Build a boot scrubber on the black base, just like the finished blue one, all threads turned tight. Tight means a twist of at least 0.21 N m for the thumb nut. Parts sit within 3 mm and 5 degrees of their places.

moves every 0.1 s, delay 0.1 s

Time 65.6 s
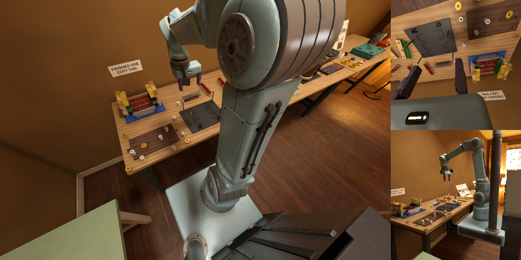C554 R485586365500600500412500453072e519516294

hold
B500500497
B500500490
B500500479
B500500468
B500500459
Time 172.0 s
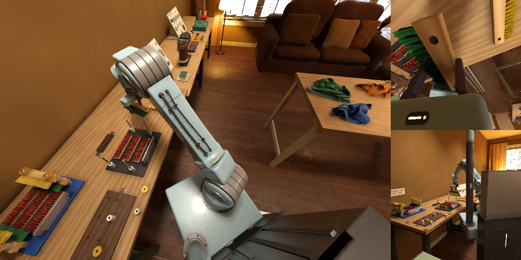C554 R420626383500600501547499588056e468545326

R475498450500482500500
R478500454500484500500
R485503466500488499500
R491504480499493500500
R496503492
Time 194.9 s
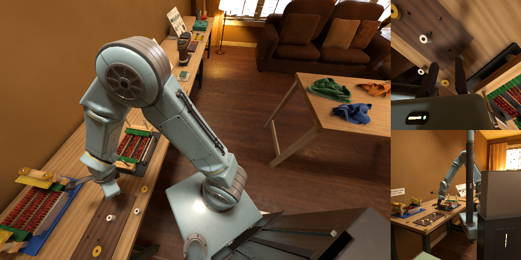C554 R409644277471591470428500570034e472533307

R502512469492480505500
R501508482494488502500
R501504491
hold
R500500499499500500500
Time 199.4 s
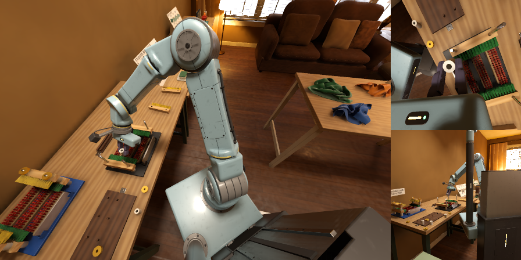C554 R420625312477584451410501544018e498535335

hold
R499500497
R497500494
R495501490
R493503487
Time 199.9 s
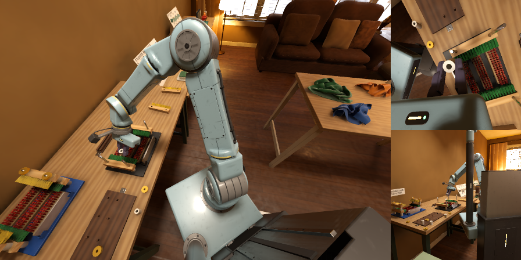C554 R420625311477584451410501544018e498535335

R494505489
R497507493
R499507497
R500507499
R500506500
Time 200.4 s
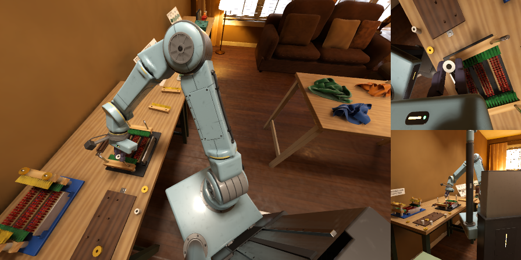C554 R417628307477584451410501544018e494536334

R500505500
R500503499
hold
hold
hold
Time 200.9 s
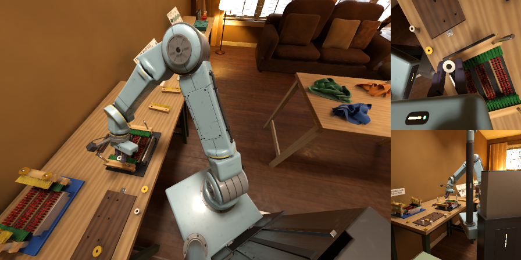C554 R417630306477584451410501544018e493537335

R500504501
R500509500
R500518500
R500524500
R500527500
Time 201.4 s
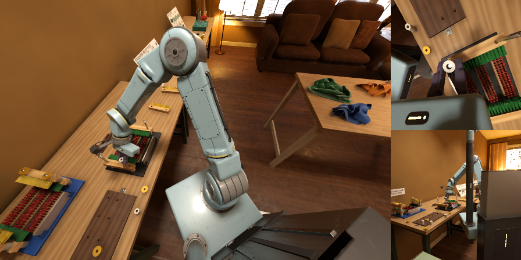C554 R417636307477584451410501544018e491539337

R500526500
R500519500
R500512500
R500506500
hold
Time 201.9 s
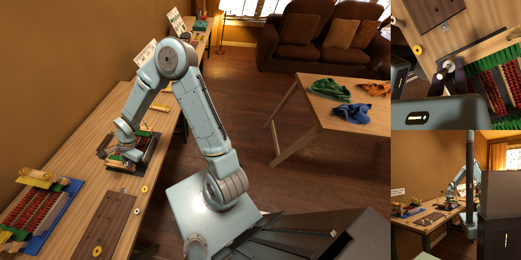C554 R417647306477584451410501544018e485545342

hold
R500500500500500500510
hold
hold
hold
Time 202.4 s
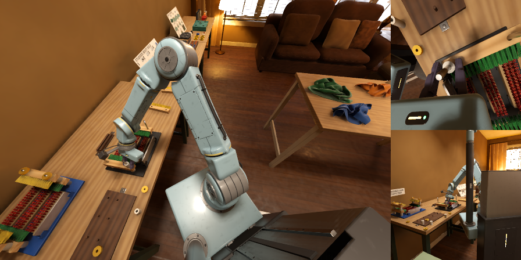C554 R417647307477584451410501544029e485546342

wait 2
R499494501e503499501
R497487502
R498475501
R499463499500499500505
R502459494500497500500
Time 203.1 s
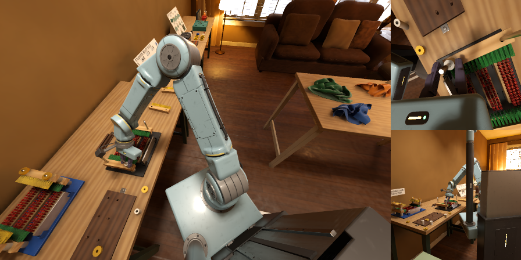C554 R417641307477584451410501544029e488543340

R505464486500493500500
R510485471500484500500
R515508458500477500500e487506500
R516523453499475500500
R516528455499476500500
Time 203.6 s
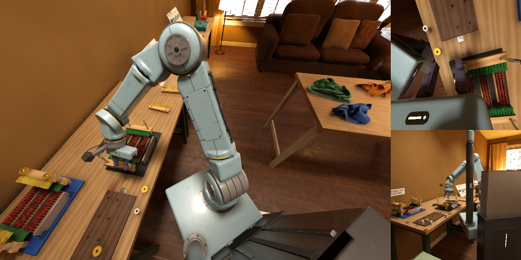C554 R420628298486584448404500527034e490536333

R515531457500476500500
R514532461500478500500
R514531464500481499500
R512528469500483500500
R508520479500488500500e477515494
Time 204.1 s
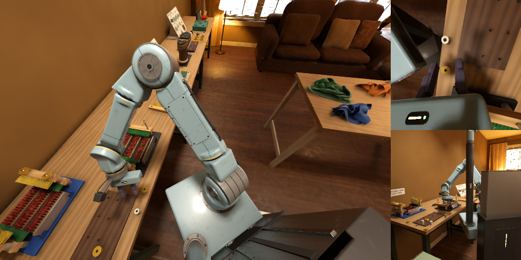C554 R429646272512584447402501480034e471546332

R505512487500493500500e486510497
R502505494500497500500
hold
hold
hold
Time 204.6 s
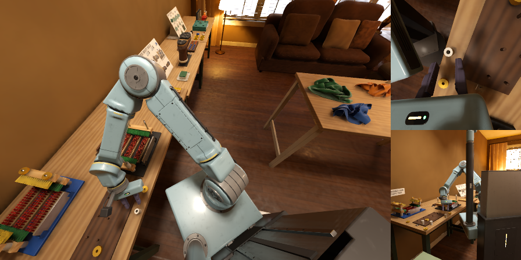C554 R431652265519584449406501467034e464551330

hold
R502503495
R504507490
R504514487501500500500
R504521487
R503522491
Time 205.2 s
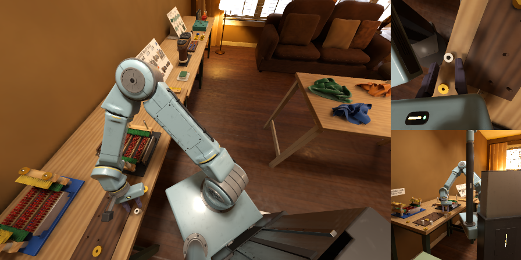C554 R433656262518584449405501467034e461552327

R502518498
R504511502
R506504502
R504501502
hold
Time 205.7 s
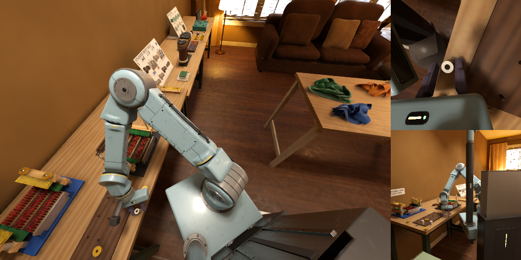C554 R435664260518584449406501467034e456557327

hold
R500500500500500500466
hold
hold
hold
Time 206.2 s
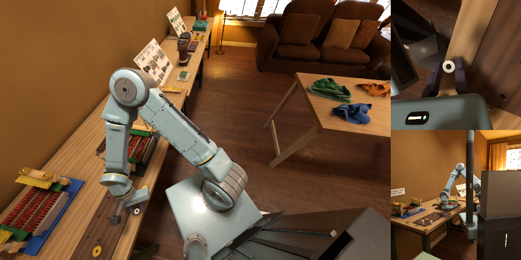C554 R435664260518584449405501467020e456557327

hold
hold
hold
hold
R500493500
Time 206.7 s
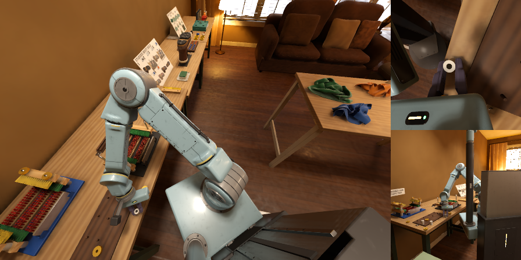C554 R435664260518584449406501467018e456557327

R499486501
R493478509
R484473519e519489511
R476471529
R472473534
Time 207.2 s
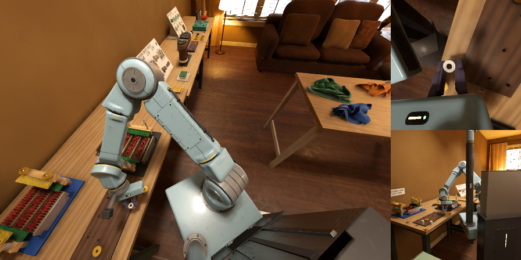C554 R432655265518584449405501467018e462552329

R469473536
R469474537
R468474537
R468474538e502506509
R468474537
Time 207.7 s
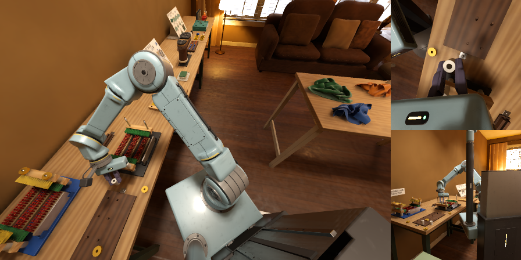C554 R414638286518584449405501467018e469550334

R468475538
R468475538
R468478538
R469486536
R472495533
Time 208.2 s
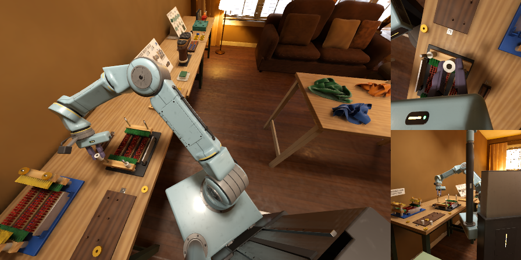C554 R396624307519584449405501467018e465555336

R480503523
R488506513
R494505506
R498502502
hold
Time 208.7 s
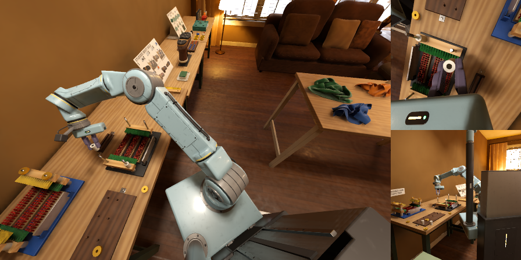C554 R389625316519584449405501467018e458563337

hold
R501501498e501501503
R502501495
R504502490
R505502485
R504504488
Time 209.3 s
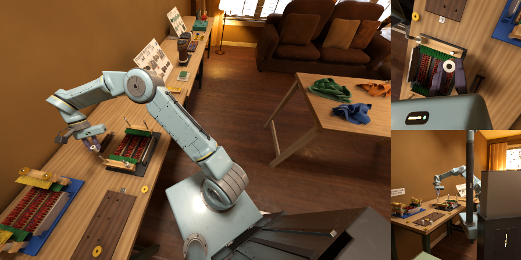C554 R390626314519584449405501467018e459563337

R502507493
R501508497
R500507499
R500506500
R500506500
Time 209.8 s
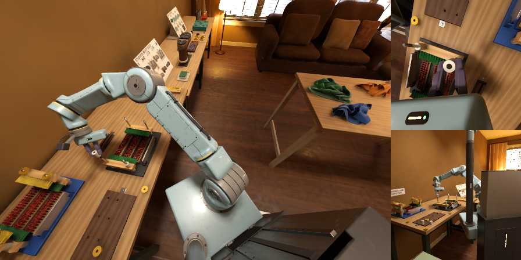C554 R391629310519584449405501467018e459562337

hold
hold
hold
R500504500
R500509500
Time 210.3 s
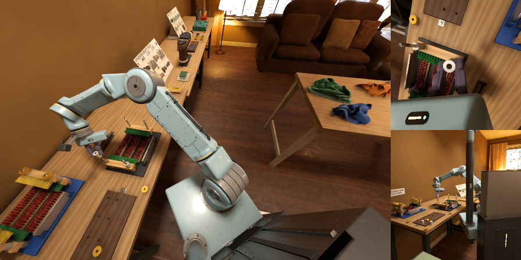C554 R391631310518584449405501467018e459563337

R500518500
R500524500
R500527500
R500527500e495515507
R500520500e497512506
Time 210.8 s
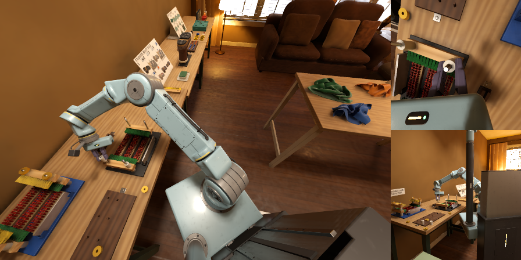C554 R391642310519584449405501467018e457567339

R500511501
R500505500
hold
hold
hold
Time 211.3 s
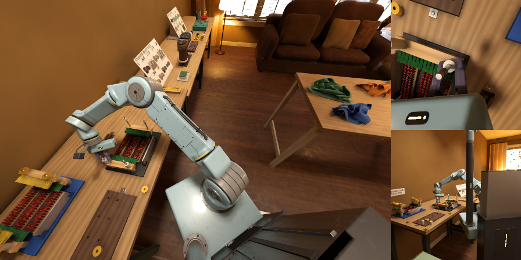C554 R391647310519584449405501467018e456571340

R500500500500500500510
hold
hold
hold
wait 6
R498494500
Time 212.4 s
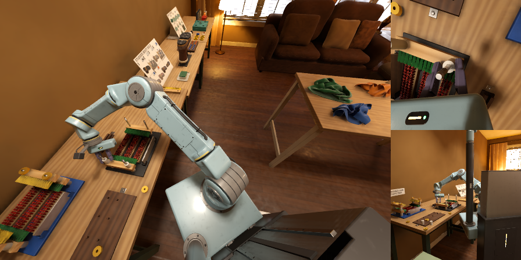C554 R391647310519584449405501467028e456571340

R497485499
R498470499
R500458498500499500506
R504460488500497500500
R507472475500494500500
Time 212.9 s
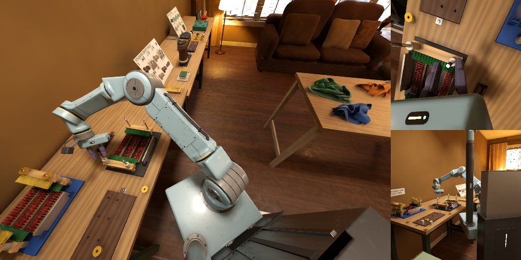C554 R390632309519584450406501467031e457565337

R511491461500490500500e499489488
R515508451500488500500e494496488
R516516447500487499500e490499485
R517516446500486500500
R516516446500486500500
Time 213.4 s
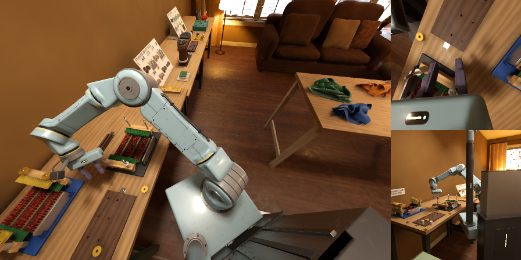C554 R397632285529584455415502448034e456559330

R516516447500487500500
R516516447500487500500
R516516447500487500500e481509476
R516516448499487500500
R516516447499487500500
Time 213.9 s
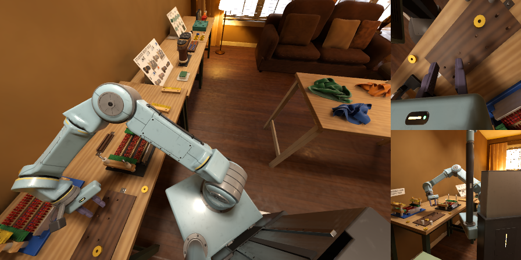C554 R406642255540584464431501428034e447561317

R516515447500487500500
R515516448500487500500
R514515451500487500500e483515464
R513513457500489500500e485516468
R510509468500492500500
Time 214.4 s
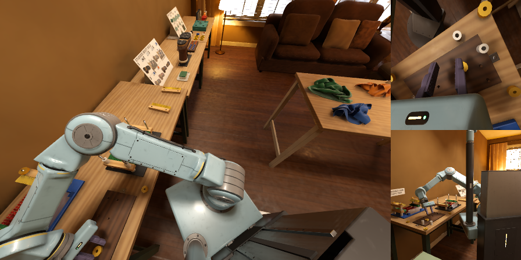C554 R414649229547584473449501414034e436568298

R506506480500495500500
R503503492
R500501498
hold
R500500500
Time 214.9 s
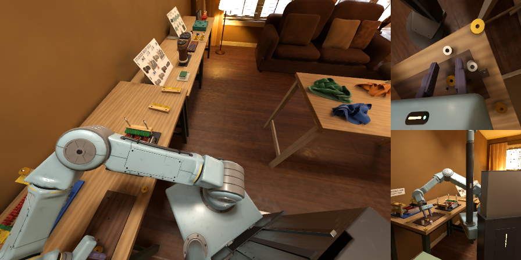C554 R417652219549584478457501410034e433571289

R501500500
R505502498
R510506496
R514514494
R515521494
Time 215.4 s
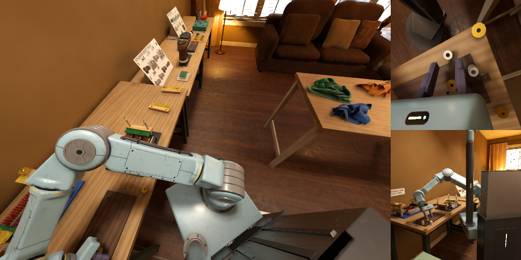C554 R420654218549584477457501410034e433571289

R510523496
R504519499
R502511503
R502504506
R502501505
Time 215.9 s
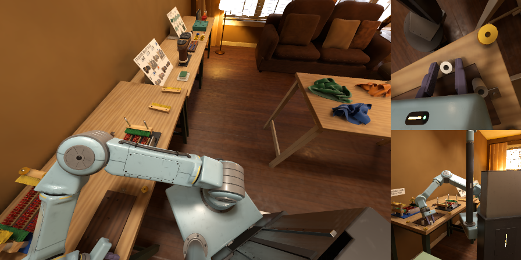C554 R424664218549584477457501410034e431576288

R501500502
hold
R500500500500500500466
hold
R500500500
